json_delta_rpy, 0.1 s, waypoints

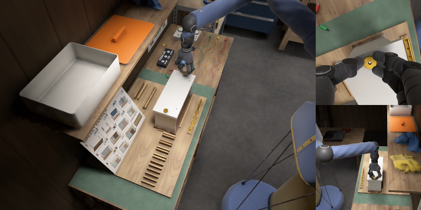R 742 -489 234, 0 0 -100, -82 57 0, 14, tips 0 -19 176, 15 17 178, -15 18 178. Base. Camera 660 635 1332, 14 -59 -79, -98 -21 -1

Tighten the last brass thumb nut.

{"arm": {"position": {"x": -0.3, "y": 0.3, "z": 0.2}, "rotation": {"roll": 0.2, "pitch": -0.2, "yaw": -46.7}, "grip": 0.00, "thumb": {"thumb_x": 0.0, "thumb_y": 17.6, "thumb_z": -7.4}, "index": {"index_x": 0.0, "index_y": -11.7, "index_z": -4.4}, "middle": {"middle_x": 0.0, "middle_y": -13.6, "middle_z": -4.8}}, "base": {"forward": 0.0, "left": -0.1, "turn_left": 0.0}}
